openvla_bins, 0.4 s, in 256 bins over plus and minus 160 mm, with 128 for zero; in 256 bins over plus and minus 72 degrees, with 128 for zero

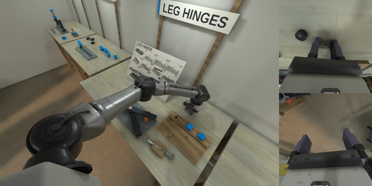R 264 525 57, 0 66 75, 37 70 -61, 94. L 339 116 751, 0 65 76, 57 62 -54, 34. Base. Head 68 49. Camera 645, 0 -66 -75

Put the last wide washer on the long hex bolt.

128 128 128 128 128 128 255 128 128 128 128 128 128 1 128 128 128 128 128
